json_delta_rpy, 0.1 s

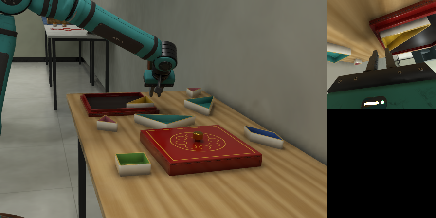R 748 -154 75, 43 50 -75, -75 66 0, 20. Camera -533 -1137 458, 78 57 -27, 60 -80 4

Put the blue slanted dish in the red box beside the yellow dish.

{"arm": {"position": {"x": -0.7, "y": -21.0, "z": 0.0}, "rotation": {"roll": 0.1, "pitch": 0.1, "yaw": -6.4}}}
